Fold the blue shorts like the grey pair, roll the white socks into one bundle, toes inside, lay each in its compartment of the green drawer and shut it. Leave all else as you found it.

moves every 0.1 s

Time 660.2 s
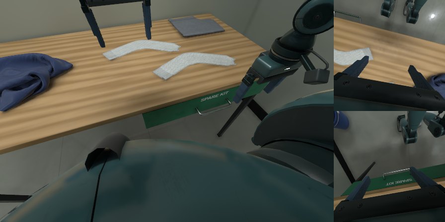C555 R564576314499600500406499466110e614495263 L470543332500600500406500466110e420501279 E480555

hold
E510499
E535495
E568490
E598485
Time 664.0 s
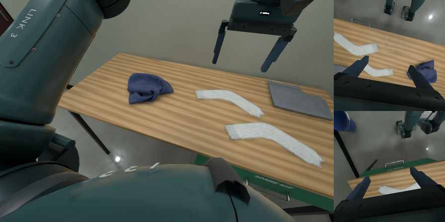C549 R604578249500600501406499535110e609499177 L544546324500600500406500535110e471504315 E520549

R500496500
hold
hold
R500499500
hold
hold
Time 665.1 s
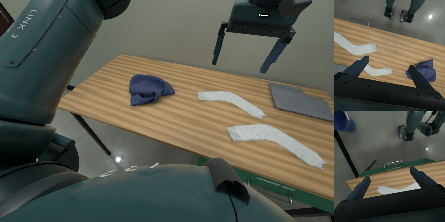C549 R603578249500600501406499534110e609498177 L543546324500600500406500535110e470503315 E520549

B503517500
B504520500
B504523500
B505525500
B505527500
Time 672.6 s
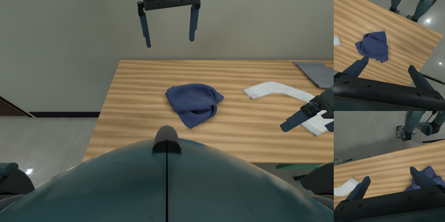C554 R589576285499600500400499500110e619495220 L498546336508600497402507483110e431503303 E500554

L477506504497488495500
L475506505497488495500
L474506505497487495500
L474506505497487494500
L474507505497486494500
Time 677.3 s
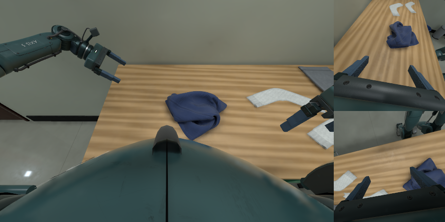C554 R589576285499600500400499500110e619495220 L448589361576564500499500400110e388542290 E500554

L502501500498498500500
L504502500495496501495
L506503500494495501500
L507504500493494501496
L507505499492493502500
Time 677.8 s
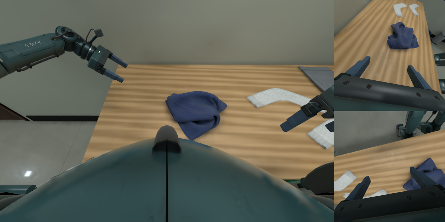C554 R589576285499600500400499500110e619495220 L451591361576566500508490401103e388542291 E500554

L508505499492493502500
L508505499491493502500
L509505500490492501496
L509505500490491502500
L509505499490491502497
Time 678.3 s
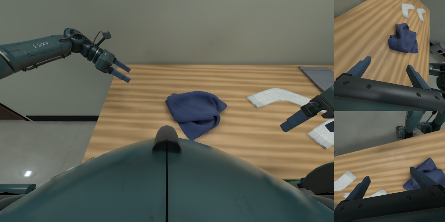C554 R589576285499600500400499500110e619495220 L455594360574568499522475406099e390541292 E500554

L510505499489490502500
L511506499488490502500
L511507499488490502500
L511507499488489502495
L512507499488489502500
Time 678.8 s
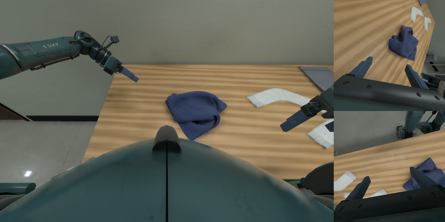C554 R589576285499600500400499500110e619495220 L461597360571570497540456419091e393540295 E500554

L512506499487489503500
L511506499487489503500
L512506499487489502496
L512507499487488502500
L513507499486488502497
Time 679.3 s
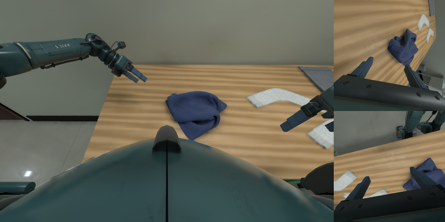C554 R589576285499600500400499500110e619495220 L468601359569572494559440445084e398539298 E500554

L513507499486489502500e512497507
L512508498487489503500e512497508
L512507499487488503500e510497505
L512506498487488502495e511499507
L512506499487489502500
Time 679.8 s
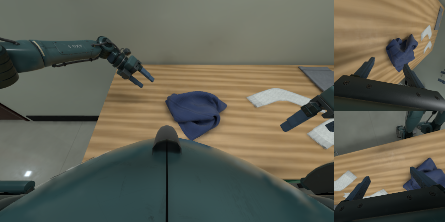C554 R589576285500600501400500500110e619495220 L474605358567573490570433476079e404538302 E500554

L512507499487489503500
L512506498487489502500
L512506498488489502496
L511507499488489502500
L512506499488490502497
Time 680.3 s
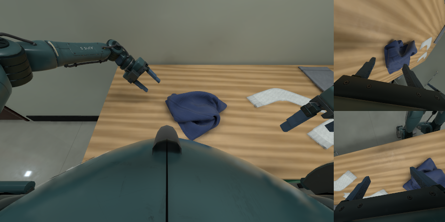C554 R589576285499600500400499500110e619495220 L481608358566574486575434507072e410539305 E500554

L511505499488491502500
L510505499489491502500
L509506499490491502500
L509505498490491502495
L509504498490492502500
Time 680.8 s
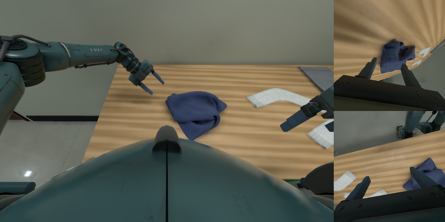C554 R589576285499600500400499500110e619495220 L486611357566573483574440530067e416541307 E500554

L509504499491493501500
L508504500492493501500
L507504500493493501496
L506503499494494501500
L506503499494495501497
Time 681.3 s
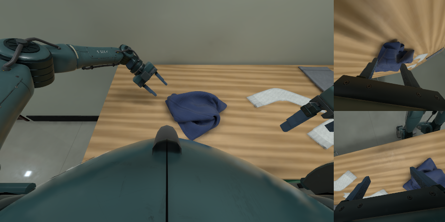C554 R589576285499600500400499500110e619495220 L490613357567572481570448549060e420542308 E500554

L505502499495496501500
L504502499496497501500
L502501500498498501500
hold
L500500500500500500500
hold
L500501500
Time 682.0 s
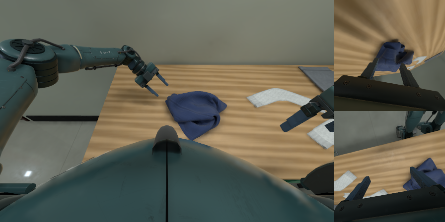C554 R589576285499600500400499500110e619495220 L491614356567572480569451554060e422543308 E500554

L503505499
L508509497500500500497
L512513496
L513516495500500500496
L514518494
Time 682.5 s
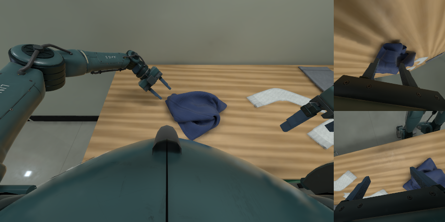C554 R589576285499600500400499500110e619495220 L495618355567572480569451554055e425546308 E500554

L515518494
L514517495
L512515496500500500497
L509511497
L506507498
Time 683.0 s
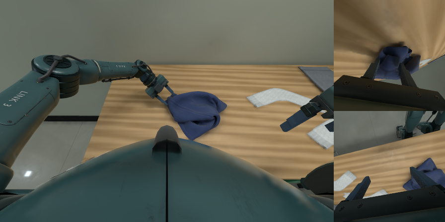C554 R589576285499600500400499500110e619495220 L502627352567572479569452554052e430552308 E500554

L503503499
hold
hold
L500500500500500500490
hold
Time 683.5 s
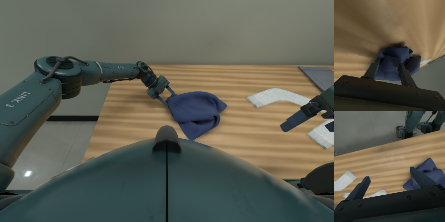C554 R589576285499600500400499500110e619495220 L503628352567572479569452554052e431553308 E500554

hold
hold
L500500500500500500492
hold
hold
hold
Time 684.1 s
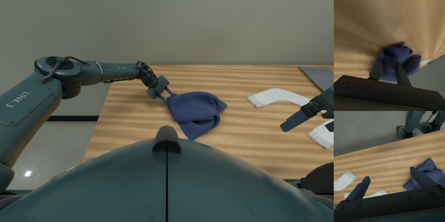C554 R589576285499600500400499500110e619495220 L503628352567572479569452554034e431553308 E500554

L500500500500500500490
L500500500500500500490
hold
hold
L499500500500500500493
hold
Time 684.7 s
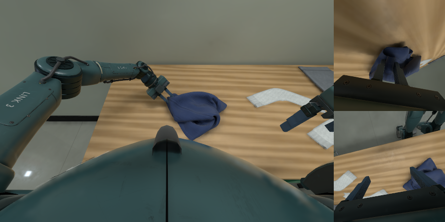C554 R589576285499600500400499500110e619495220 L503628352567572479569452554021e431553308 E500554

L500500500
hold
L500500500500500500491
hold
hold
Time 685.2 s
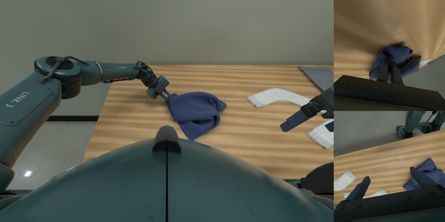C554 R589576285499600500400499500110e619495220 L503628352567572479569452554010e431553308 E500554

hold
L500500500500500500495
L500500500500500500495
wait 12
L500500500501500500500
L500496500503501499500
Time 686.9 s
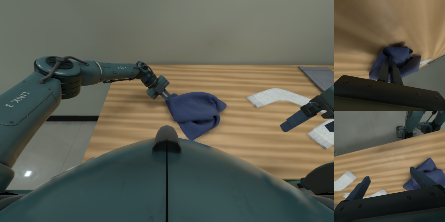C554 R589576285499600500400499500110e619495220 L503628352567572479569451554008e431552308 E500554

L500492499505503498500
L501488498507504498500
L502487497509505498500
L502485498510505497500e488485500
L502484497511506497500
